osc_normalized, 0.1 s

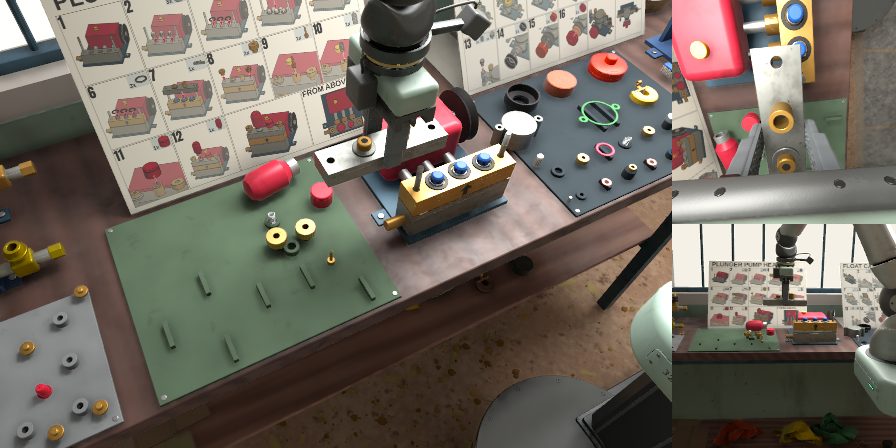R 323 -380 158, 0 0 -100, 3 100 0, 40. Camera 587 5 621, -28 -53 -80, -89 45 1

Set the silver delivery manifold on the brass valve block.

[-0.133, 0.030, 0.016, 0.005, 0.001, 0.014, 0.43]
